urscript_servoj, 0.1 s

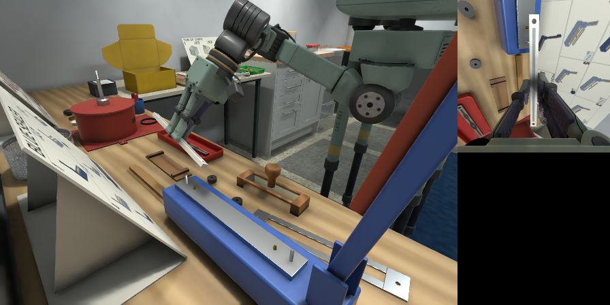R joints 80 110 -72 115 -95 77 -51, 747 -169 964, 56 -19 -81, 83 9 55, 13. Torso joints 554. Base. Camera 979 268 1161, -57 -69 -46, -77 64 0
servoj([1.4034, 1.9253, -1.2606, 2.0059, -1.6498, 1.3502, -0.8926])
rq_move(226)
set_torso([0.554])
set_base([0.000, 0.000, 0.0000])

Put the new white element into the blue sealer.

servoj([1.2424, 1.8909, -1.2378, 1.9384, -1.5770, 1.4570, -0.8354])
rq_move(235)
set_base([0.000, 0.000, -0.0001])
